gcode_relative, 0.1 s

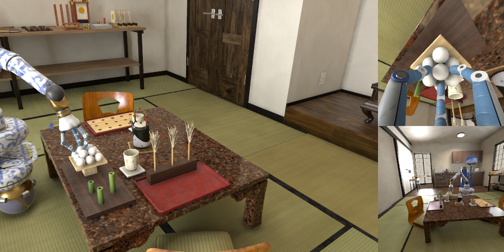R 393 -507 474, 22 -22 -95, 95 28 15, 42, tips 0 -29 147, 25 14 147, -25 14 147. Base. Camera 161 -1752 1099, 50 76 -40, 84 -54 2

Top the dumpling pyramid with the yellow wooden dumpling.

G91 G1 X6.2 Y12.1 Z9.2 A0.1 B-0.7 C0.5 S45.4
